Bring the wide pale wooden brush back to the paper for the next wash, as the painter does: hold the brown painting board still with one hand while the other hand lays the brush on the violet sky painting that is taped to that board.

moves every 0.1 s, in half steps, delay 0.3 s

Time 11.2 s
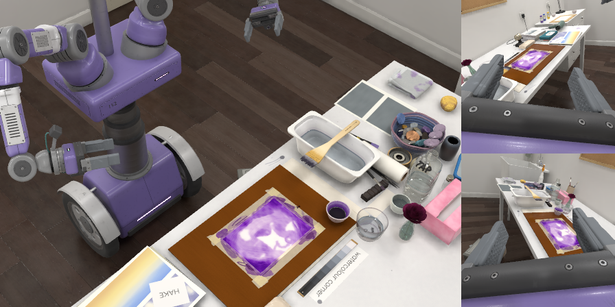C548 R435776500594507532532461414094e368718533 L535776631484507401409539517094e500711688

hold
R507502495502502502500 L505502495502500498500
R517506490502506504500 L515502488504498498500
R530512482507512509500 L529506476509496495500
R542518477510520513500 L540510465513496490500
R549524472512524517500 L549514458518496486500
R549528472512526519500 L555518455522494483500
R545530473514528520500 L555520455524492483500
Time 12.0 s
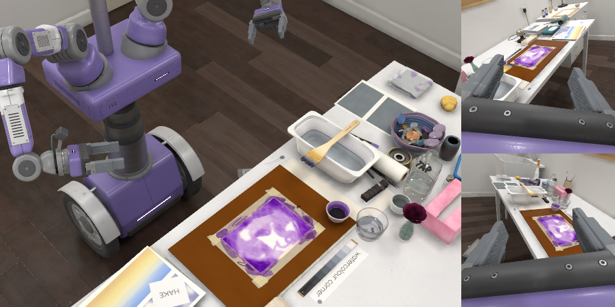C548 R440778498596510526528465411094e370718533 L539777627486512402410541518094e501711687

R539530473514528520500 L553520457524492483500
R537532475514528520500 L550520460524492483500
R536534478514528520500 L548520462524490483500
R534532478512528521500 L548522464524490483500
R530532478512528521460 L546522466524492481500
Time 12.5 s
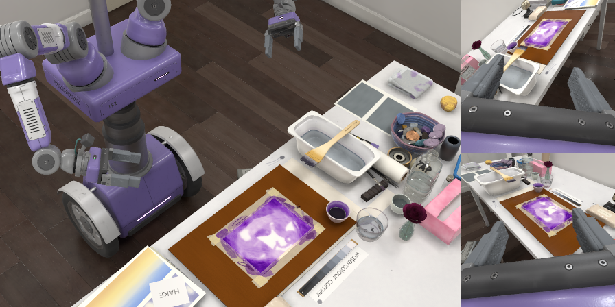C548 R452785490597525505510480402094e375715534 L554782616495533406416550522094e503711681

R528534481514528518460 L544522467526492481500
R528536483514528518460 L544522467526492483460
R526536483514528520460 L544522467524492483460
R526536483514528520460 L545524469524492483460
R524536483514528520460 L543524471524492483500
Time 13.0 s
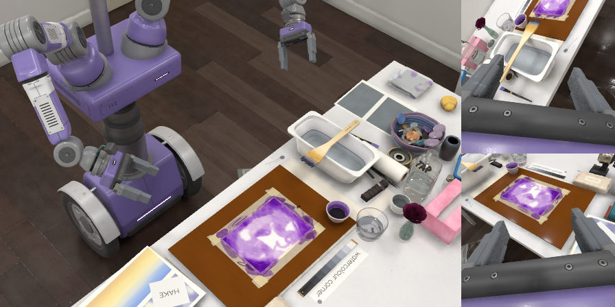C548 R460794485589543485487493401083e380713535 L566788606509553416423557528094e504710674

R522536483514528520460 L543524469524492481500
R522538483512528521467 L545524469524492481460
R522538483512528519500 L545526469524492481468
R520540486514528518500 L545528471524492483500
R520542486514528520500 L545530471526492483500
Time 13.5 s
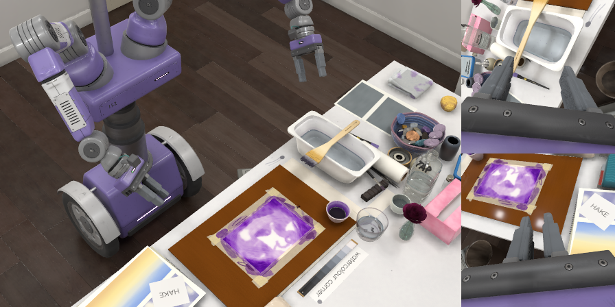C548 R466803481575560472465501406019e388713535 L577793599522567429429561536067e507712665

R520544486514528520500 L547530468526492483500
R522544483514528520500 L548532466524492481500
R520546482514528520500 L550538466524492481500
R520550484514528520500 L552542466524492483500
R520552486512526519500 L551542468522492483500
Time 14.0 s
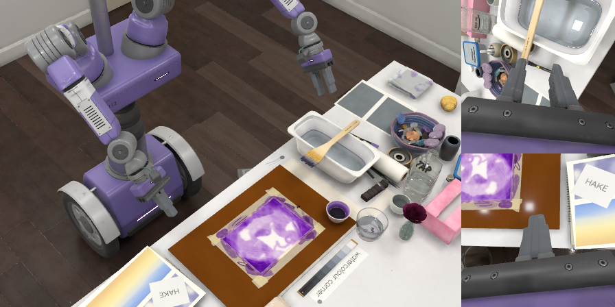C548 R473815477553577464439504420000e397719532 L590802590540577450437563546035e510716648

R520554486512524517500 L545542471518494486500
R516548484510518513500 L536536478513496490500
R513540486505510507500 L524530485
R507524491500504504500 L513518492
hold
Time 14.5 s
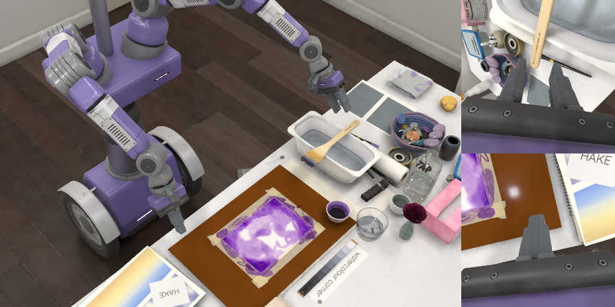C548 R478829472530589465422501437000e408733527 L603812581553578467443562555035e510730626

R500500500
L500500502
hold
R502502498 L504506498
R502506496 L507512493
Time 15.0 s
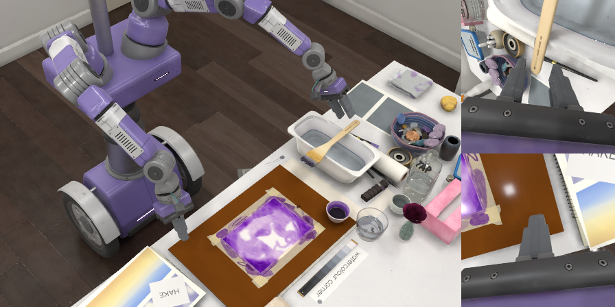C548 R479833471526590465420500440000e412739526 L605816579554578469444561555035e511736622

R502510496 L515522490
R504514496 L523534487
R505518495 L527540487
R505522493 L525540489500498504500
R503524494 L508528501498496514500
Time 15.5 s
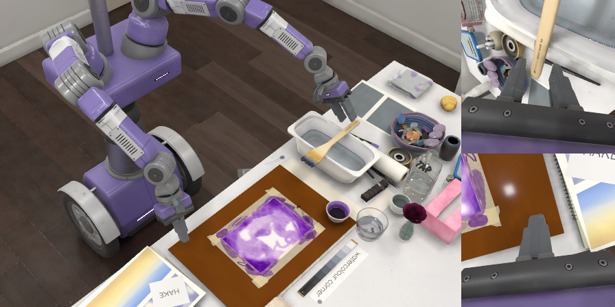C548 R480835470526590465420500440000e412741526 L608819578554578469444561555035e512741621

R502524496 L488514518495494527500
R502520498 L475498531494492533500
R502516500 L468494532492490535500
R500514498 L467492528490490533500
R500512500 L467494524488490532500
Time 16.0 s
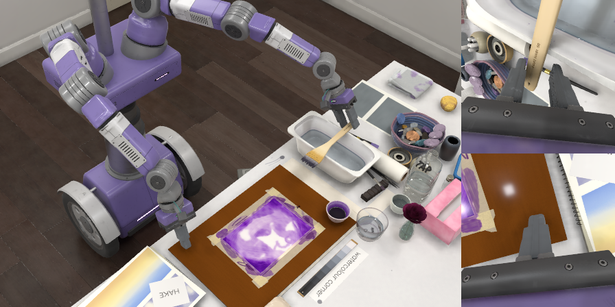C548 R481841469526590465420500440000e414746525 L610826579544584469434554552035e516756622

R500512500 L474494519489490525500
R500510500 L482496514492494519500
L489498505495496511500
hold
hold
